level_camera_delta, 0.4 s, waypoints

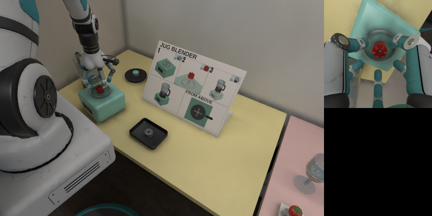R -257 559 724, 0 100 0, -94 0 -33, 67, tips 0 -41 147, 39 -13 146, 25 34 146, -24 33 146, -39 -13 146. Base. Camera 718, 2 70 71, 100 -3 0

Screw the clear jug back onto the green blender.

R484451524500494500535t500481500i518494500m511516500r489516500l482494500
